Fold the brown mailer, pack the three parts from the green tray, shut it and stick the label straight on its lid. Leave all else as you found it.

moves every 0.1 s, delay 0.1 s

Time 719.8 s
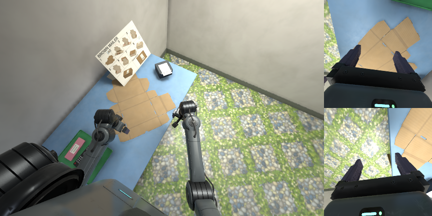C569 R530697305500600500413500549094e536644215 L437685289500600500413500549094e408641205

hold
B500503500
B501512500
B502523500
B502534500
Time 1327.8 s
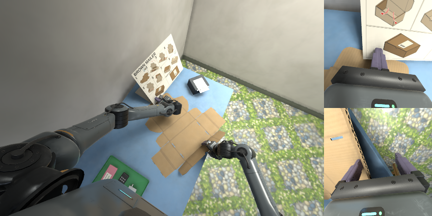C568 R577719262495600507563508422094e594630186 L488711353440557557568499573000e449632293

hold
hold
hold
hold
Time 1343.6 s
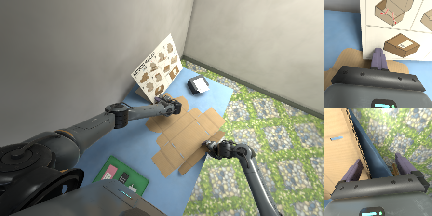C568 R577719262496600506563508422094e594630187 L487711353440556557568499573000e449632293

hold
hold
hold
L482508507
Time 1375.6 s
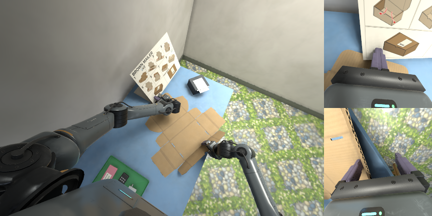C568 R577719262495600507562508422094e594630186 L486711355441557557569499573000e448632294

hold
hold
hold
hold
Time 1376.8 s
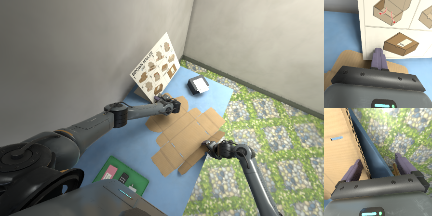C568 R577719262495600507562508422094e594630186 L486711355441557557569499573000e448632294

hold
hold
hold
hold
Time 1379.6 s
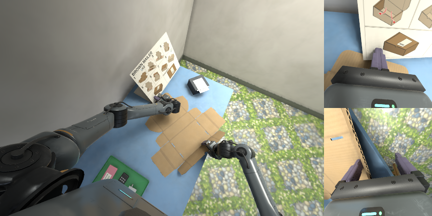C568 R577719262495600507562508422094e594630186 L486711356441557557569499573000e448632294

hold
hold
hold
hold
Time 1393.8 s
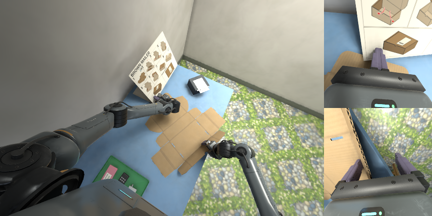C568 R577719262495600506563508422094e594630187 L485711356440556557568499573000e447632294

hold
hold
hold
hold
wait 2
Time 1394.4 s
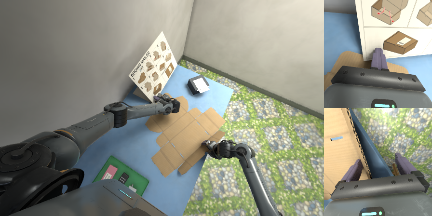C568 R577719262496600506563508422094e594630187 L485711356440556557568499573000e447632294

hold
hold
hold
hold
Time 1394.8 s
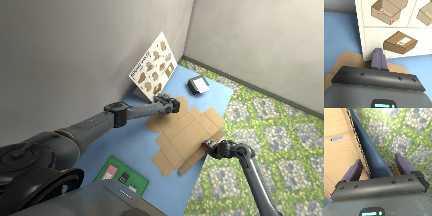C568 R577719262496600506563508422094e594630187 L485711356440556557568499573000e447632294

hold
hold
hold
hold
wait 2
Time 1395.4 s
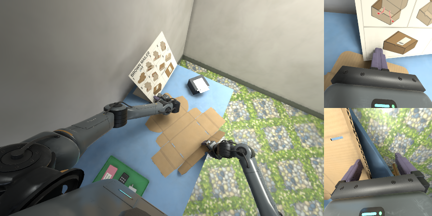C568 R577719262496600506563508422094e594630187 L485711356440556557568499573000e447632294

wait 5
R512513481 L486508502
L488507499
R510513483 L493507494
R509513485 L498506489
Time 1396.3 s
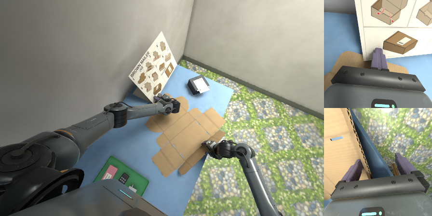C568 R577719262496600506563507422094e594630187 L485711355440556557568499573000e448632294

R507513487 L504505485
R505513489 L510504482
R504513490 L512501484
R503513491 L510499487
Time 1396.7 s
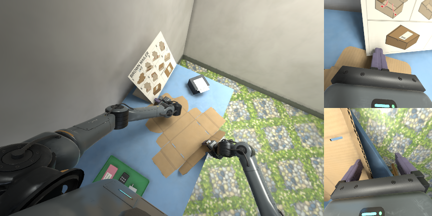C568 R577718264497600504563505423094e593630190 L487711352439556556567499574000e448632294

R503514492 L507500490
L506500493
R503514492 L504499496
L501499497
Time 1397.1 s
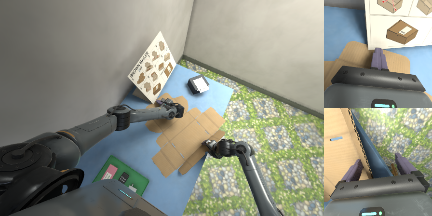C568 R577718264497600504563505423094e593630191 L490711348439556556567499574000e450633293

L498500493
L495502488
L493503487
L493503488
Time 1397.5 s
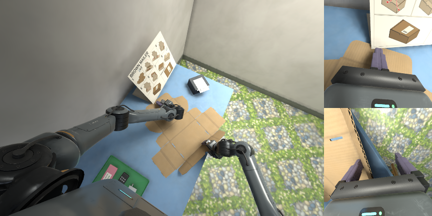C568 R577718264497600504563505423094e593630191 L489711345439556556567499574000e448633292

L495502493
L496502498
L497502500
L497501500
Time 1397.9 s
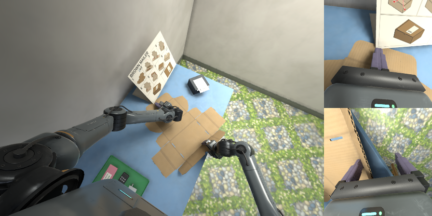C568 R577718264497600504563505423094e593630191 L487711343439556556567499574000e445634292

L498501500
hold
hold
hold
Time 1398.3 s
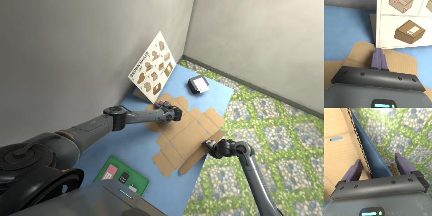C568 R577718264497600504563505423094e593630191 L487711344439556556567499574000e445634292

hold
hold
hold
hold
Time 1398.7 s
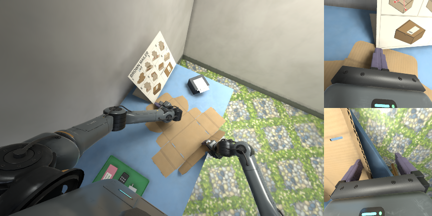C568 R577718264497600504563505423094e593630191 L487711344439556556567499574000e445634292

hold
hold
hold
hold
hold
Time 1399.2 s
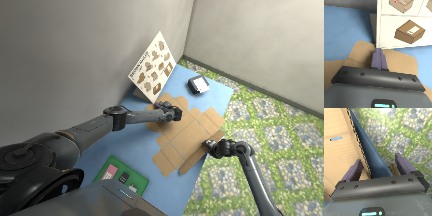C568 R577718264497600504563505423094e593630191 L487711344439556556567499574000e445634292

hold
hold
hold
hold
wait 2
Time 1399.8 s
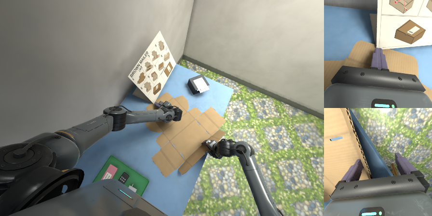C568 R577718264497600504563505423094e593630191 L487711344439556556567499574000e445634292

hold
hold
hold
hold
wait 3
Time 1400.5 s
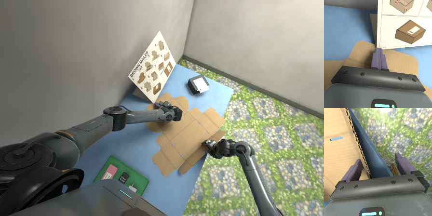C568 R577718264497600504563505422094e593630191 L487711344439556556567499574000e445634292

hold
hold
hold
hold
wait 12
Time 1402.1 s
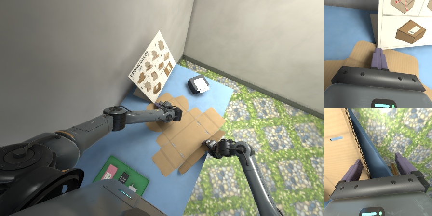C568 R577718264497600504563505422094e593630191 L487711344439556556567499574000e445634292

hold
hold
hold
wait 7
L499501501
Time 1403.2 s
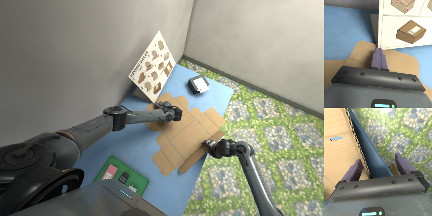C568 R577718264497600504563505422094e593630191 L487711344439556556567499574000e445634292

L498501505
L498501510
L497501513
L496501512
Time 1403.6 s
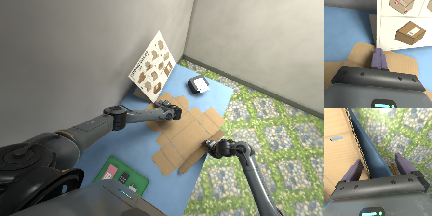C568 R577718264497600504563505422094e593630191 L486712346439556556567499574000e446634293

L495501508
L495501504
L495501501
L497501500
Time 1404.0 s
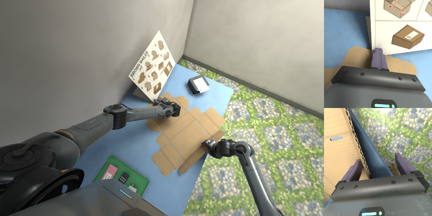C568 R577718264497600504563505422094e593630191 L484712351439556556567499574000e446633294

L497501499
hold
hold
L498501499
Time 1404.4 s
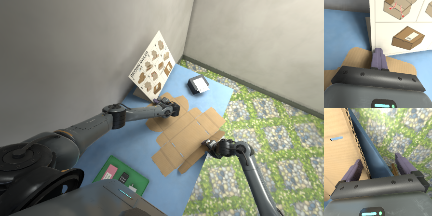C568 R577718264497600504563505422094e593630191 L484712351439556556567499574000e445633294

hold
hold
hold
hold
hold
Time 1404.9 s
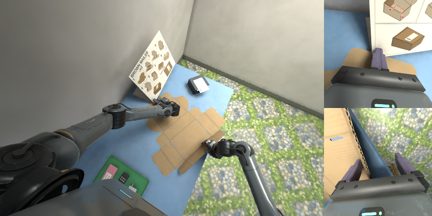C568 R577718264497600504563505422094e593630191 L484711351439556556567499574000e445633294

hold
hold
hold
hold
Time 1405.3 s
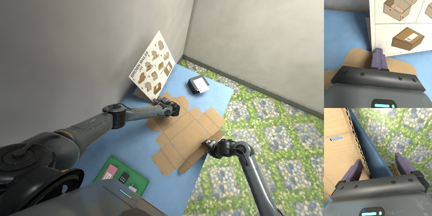C568 R577718264497600504563505422094e593630191 L484711351439556556567499574000e445633294

hold
hold
L498502499
R504513490 L497502499
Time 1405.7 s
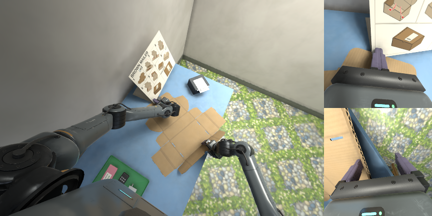C568 R577718264497600504563505422094e593630191 L484711351439556556567499574000e445633294

L497502500
L496502500
R505513489 L495503501
L494503502
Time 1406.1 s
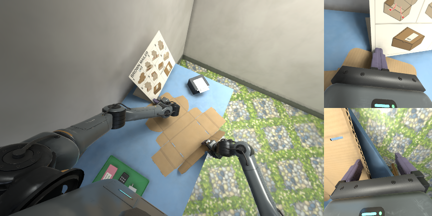C568 R577718264497600504563505422094e593630191 L483712351439556556567499574000e445633294

R506513488 L494503502
L493503503
R506512487 L492504504
R507512487 L491504504
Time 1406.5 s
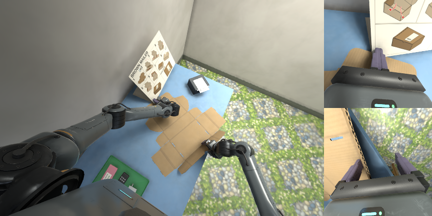C568 R577718264497600504563505422094e593630190 L483712352439556556567499574000e444633294

L490504505
R507512486 L489504506
L488505506
R508511486
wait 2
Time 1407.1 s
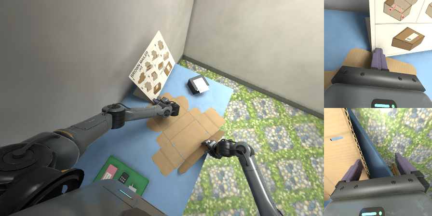C568 R576718264497600504563506422094e593630190 L483712352439556556567499574000e444633294

hold
hold
hold
hold
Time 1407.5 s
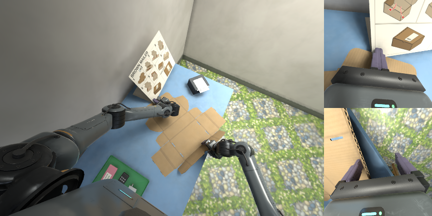C568 R576718264497600504563505422094e593630190 L483712352439556556567499574000e444633294

hold
hold
hold
hold
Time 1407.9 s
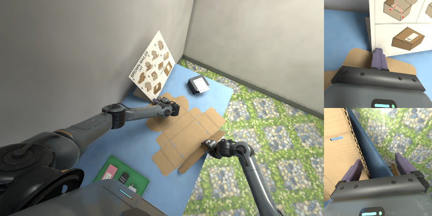C568 R576718264497600504563505422094e593630190 L483712352439556556567499574000e444633294

hold
hold
hold
hold
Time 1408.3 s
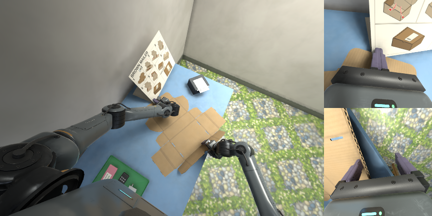C568 R576718264497600504563505422094e593630190 L483712352439556556568499574000e444633294

hold
hold
hold
hold
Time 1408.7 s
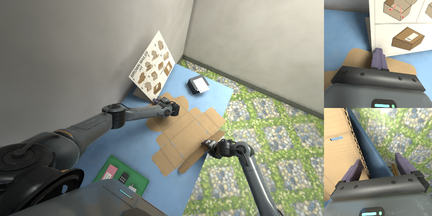C568 R576718264497600504563505422094e593630190 L483712352439556556568499574000e444633294

hold
L488505506
hold
L487505506
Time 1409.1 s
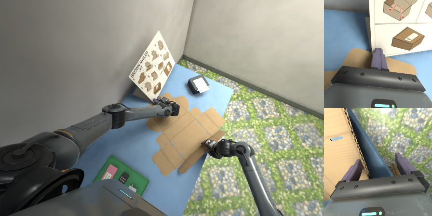C568 R576718264497600504563505422094e593630190 L483712352439556556568499574000e444633294

hold
R508512485
L486505507
hold
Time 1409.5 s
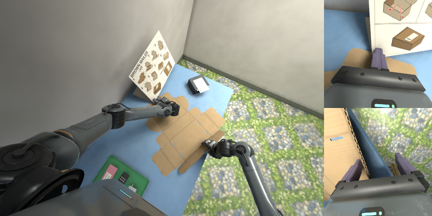C568 R576718264497600505563506422094e593630190 L483712352439557556568499574000e444633294

R509511485
L485505508
hold
R509511484 L484505508
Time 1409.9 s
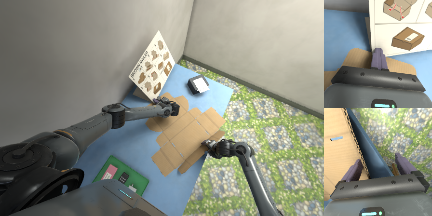C568 R576718264497600505563506422094e593630190 L483712352440557556568499574000e444633294

hold
L484506508
L483506509
hold
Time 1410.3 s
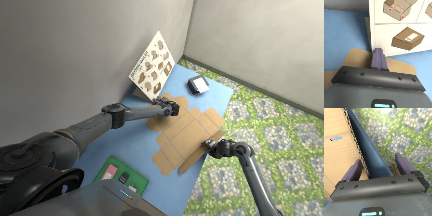C568 R576718264497600505562506422094e593630190 L483712352440557556568499574000e444633294

hold
hold
hold
hold
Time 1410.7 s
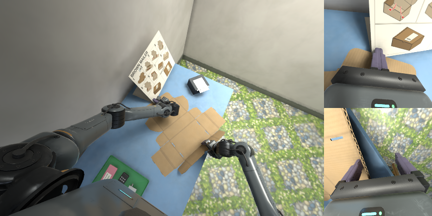C568 R576718264497600505562506422094e593630190 L483712352440557556568499574000e444633295

hold
hold
hold
hold
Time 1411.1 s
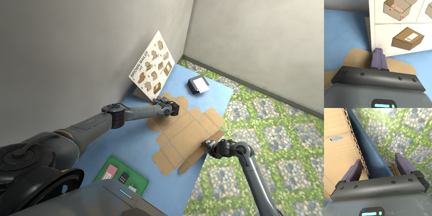C568 R576718264497600505562506422094e593630190 L483712352440557556568499574000e444633294

hold
hold
hold
hold
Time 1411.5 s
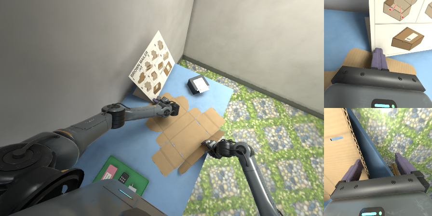C568 R576718264497600505562506422094e593630190 L483712352440557556568499574000e444633294

hold
hold
hold
hold
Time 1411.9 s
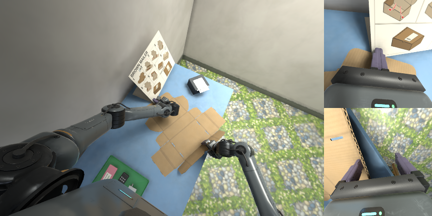C568 R576718264497600505563506422094e593630190 L483712352440557556568499574000e444633295

hold
hold
hold
hold
hold
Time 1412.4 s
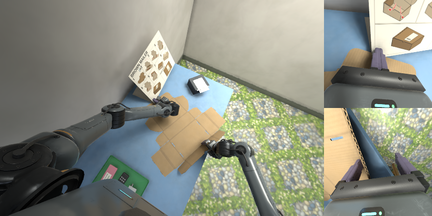C568 R576718264497600505563506422094e593630190 L483712352440557556568499574000e444633295

hold
hold
hold
hold
hold
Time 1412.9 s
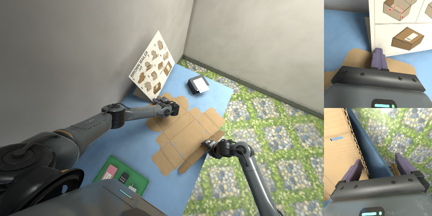C568 R576718264497600505563506422094e593630190 L483712352440557556568499574000e444633295

hold
hold
hold
hold
